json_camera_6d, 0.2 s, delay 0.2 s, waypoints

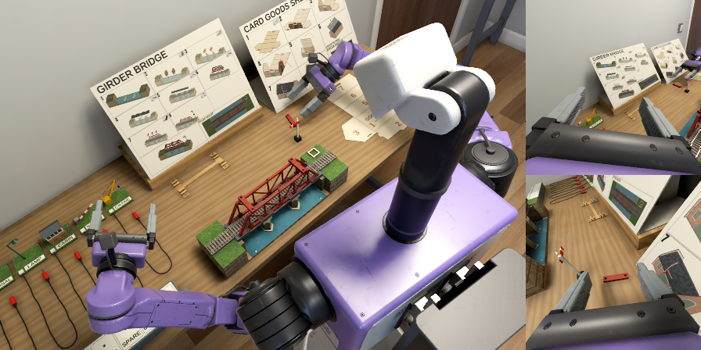R 112 -228 1265, -70 64 31, -41 -72 56, 80. L -285 74 824, -11 -74 66, 96 10 27, 94. Base. Camera 964, -9 -58 -81
{"right": {"position": [0.112, -0.228, 1.265], "rotation": [-0.586, -0.265, -0.766, -0.411, -0.718, 0.562], "gripper": 0.080}, "left": {"position": [-0.285, 0.074, 0.824], "rotation": [0.262, -0.666, -0.698, 0.958, 0.096, 0.269], "gripper": 0.094}, "base": [0.000, 0.000, 0.000]}

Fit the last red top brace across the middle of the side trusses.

{"right": {"position": [0.093, -0.193, 1.294], "rotation": [-0.586, -0.265, -0.766, -0.411, -0.718, 0.562], "gripper": 0.080}, "left": {"position": [-0.285, 0.074, 0.824], "rotation": [0.263, -0.666, -0.698, 0.958, 0.096, 0.269], "gripper": 0.094}, "base": [0.000, 0.000, -0.001]}
